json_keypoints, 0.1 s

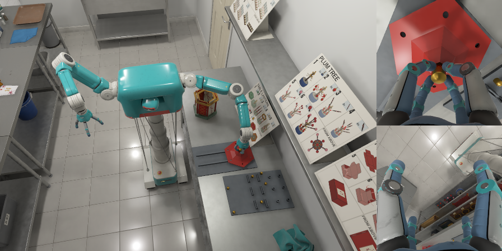R 293 -385 1283, 0 0 -100, 0 100 0, 126, tips 0 -73 123, 72 0 123, 0 72 123, -72 0 123. L 442 568 946, 1 0 -100, 13 99 0, 22, tips 0 16 123, 16 0 124, 0 -19 124, -18 0 124. Base. Camera 1238 36 2451, -58 11 -81, 18 98 0
{"right": {"points": [292.9, -385.1, 1403.5, 292.7, -458.1, 1283.4, 292.6, -312.0, 1283.5], "thumb": [0.0, -72.6, 123.2], "index": [72.4, 0.0, 123.3], "middle": [0.0, 72.4, 123.3], "ring": [-72.4, 0.0, 123.3]}, "left": {"points": [440.6, 568.4, 1066.0, 444.3, 589.1, 946.0, 438.7, 547.7, 946.0], "thumb": [0.0, 15.9, 123.4], "index": [16.4, 0.0, 124.1], "middle": [0.0, -19.3, 123.6], "ring": [-17.6, 0.0, 124.0]}, "base": [0.0, 0.0, 0.000]}

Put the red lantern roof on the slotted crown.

{"right": {"points": [293.1, -385.0, 1403.5, 293.0, -458.0, 1283.4, 292.9, -311.9, 1283.5]}, "left": {"points": [440.7, 568.5, 1065.4, 443.1, 579.5, 945.4, 440.1, 557.3, 945.4], "thumb": [0.0, -10.6, 107.0], "index": [-14.7, 0.0, 99.9], "middle": [0.0, 15.1, 100.1], "ring": [15.1, 0.0, 99.9]}, "base": [-0.1, 0.0, 0.000]}
